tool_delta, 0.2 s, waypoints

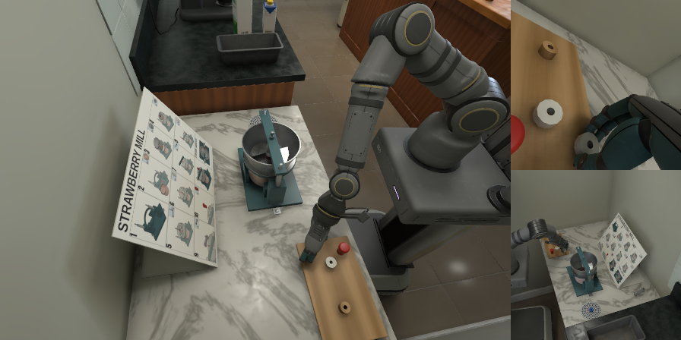R 161 642 214, -1 100 0, -58 0 -82, 23, tips 13 20 105, 20 56 105, 5 56 106. Base. Camera 666, 2 80 60, 100 -3 0

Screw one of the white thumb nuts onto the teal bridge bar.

R499499497501501500483t501514497i499494499m500495498 B500500500
